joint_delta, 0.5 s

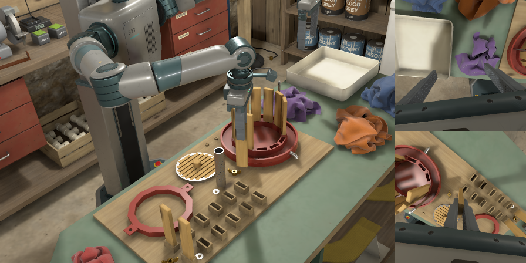R joints 102 40 -92 83 -82 96 30, 681 -280 220, -1 0 -100, 24 -97 0, 11. L joints 108 45 -97 84 102 -97 38, 666 340 257, 0 0 -100, 0 -100 0, 128. Torso joints 655. Base. Camera 1143 -1193 967, -46 68 -58, 86 51 -9

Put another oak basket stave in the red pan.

R500372512483512492468489 L501500501500501499500500 T498 B500500500
